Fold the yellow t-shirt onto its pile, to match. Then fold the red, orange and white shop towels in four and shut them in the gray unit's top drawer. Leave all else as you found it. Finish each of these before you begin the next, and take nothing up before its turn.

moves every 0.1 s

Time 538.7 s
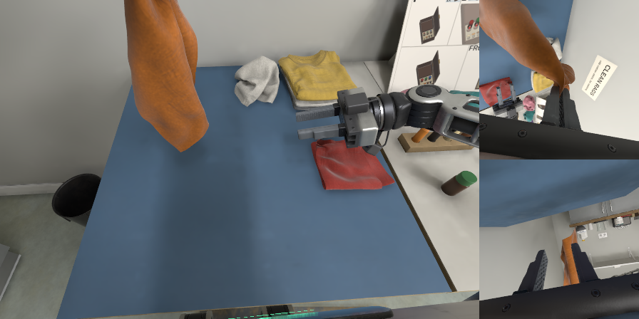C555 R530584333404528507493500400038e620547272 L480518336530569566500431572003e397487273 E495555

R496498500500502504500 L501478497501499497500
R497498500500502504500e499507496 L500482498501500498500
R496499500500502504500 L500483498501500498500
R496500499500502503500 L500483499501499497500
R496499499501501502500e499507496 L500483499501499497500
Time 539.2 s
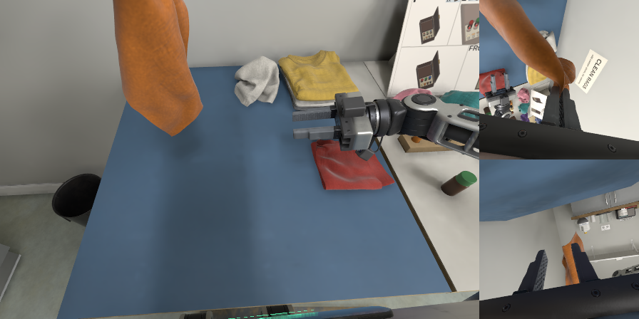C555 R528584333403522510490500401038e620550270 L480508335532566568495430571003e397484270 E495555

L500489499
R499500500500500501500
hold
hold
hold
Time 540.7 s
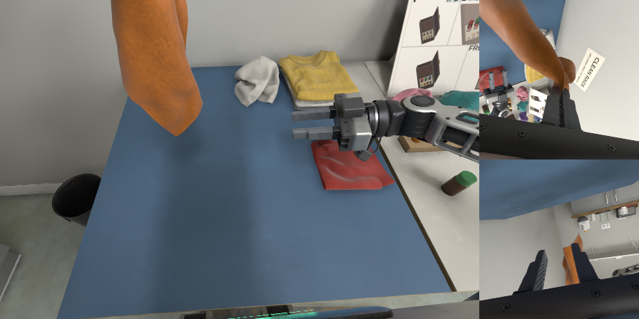C555 R528584333403521510490500401038e619552270 L480507335532566568495429571003e397484270 E495555

hold
hold
hold
hold
hold
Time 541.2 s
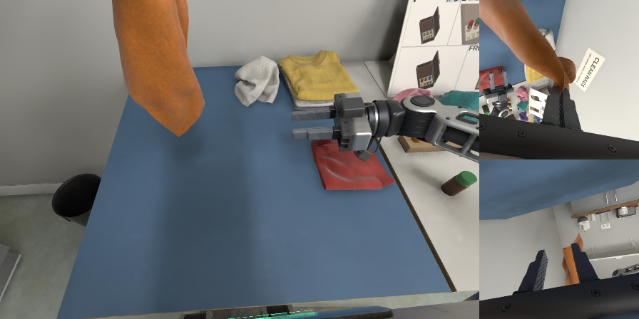C555 R528584333403521510490500401038e619552270 L480507335532566568495429571003e397484270 E495555

hold
R489497498500499506500 L500494500
R477494496501498512500e487526500 L500489499
R472494495501498514500e482534499 L500486499
R473494495501498514503e480533498 L500486500
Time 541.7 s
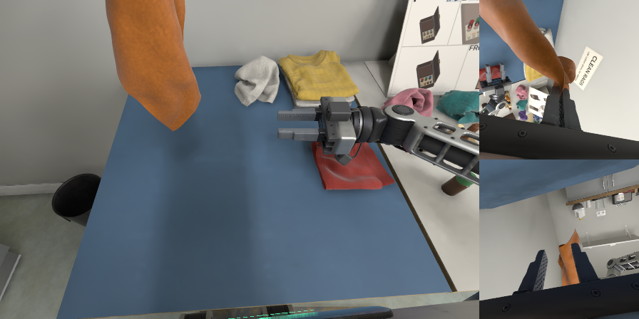C555 R519581332400505508492500400038e615560270 L480502335533566568495429571003e398482269 E495555

R473493495501498514500e477532498 L500486501
R472493495501498514500e474533498 L500487500
R471493495501498513500e471533497 L500489500
R470493495501498511500e468532495 L500492500
R470493495500498510500e465530494 L500494500
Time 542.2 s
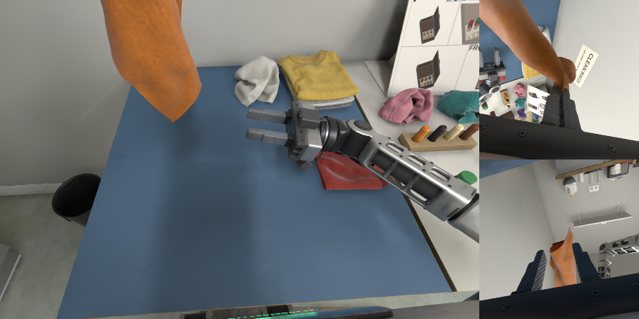C555 R504578329402482503496500400041e600577268 L480496335532566568495429571003e399481269 E495555

R470494494500498511500e463529493 L500495500
R470494494500499511500e460527492 L500495500
R470493494500499510500e459523492 L500494500
R470493494500498510500 L500493500
R471493494500498510500 L500494500
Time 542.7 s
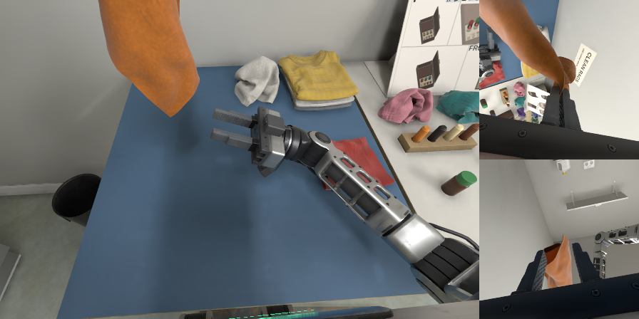C555 R488574326407463500500500400041e580590265 L480493335532566568495429571003e400480269 E495555

R475492497500499506500
R480490499 L500499500
R483489500
R484489500
R489493500
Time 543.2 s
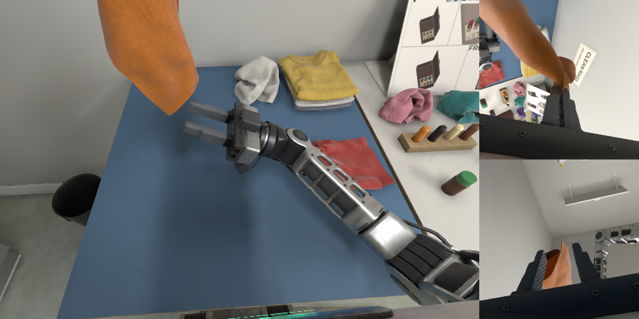C555 R478569325409460500500500400041e571592267 L480493335532566568495429571003e400479269 E495555

hold
hold
hold
R495498499
R489495499500500500497
R485493499
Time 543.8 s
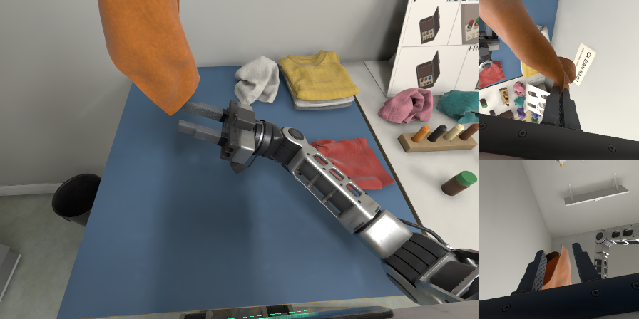C555 R475568325409460500500500400039e569592268 L480493335532566568495429571003e400479269 E495555

R485493499500500500496
R486493499e494499506
R487493499e495498506
R492496500
hold
